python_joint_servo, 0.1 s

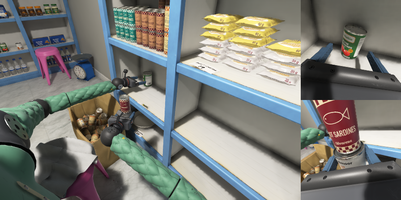R joints 51 -5 -90 106 -25 -71 -106, 548 450 518, 78 61 -13, 61 -79 0, 67. L joints 14 64 -14 84 -124 9 9, 870 765 498, 98 2 -19, 2 -100 0, 100. Torso joints 249. Camera 214 -181 1080, 52 65 -56, 78 -63 -1
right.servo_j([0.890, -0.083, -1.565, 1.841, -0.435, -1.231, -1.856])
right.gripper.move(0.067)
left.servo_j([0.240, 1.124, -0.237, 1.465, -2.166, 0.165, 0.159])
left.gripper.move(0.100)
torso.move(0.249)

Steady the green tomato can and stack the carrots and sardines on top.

right.servo_j([0.889, -0.083, -1.566, 1.841, -0.437, -1.230, -1.855])
right.gripper.move(0.057)
left.servo_j([0.393, 1.085, -0.364, 1.369, -2.064, 0.145, 0.037])
torso.move(0.251)
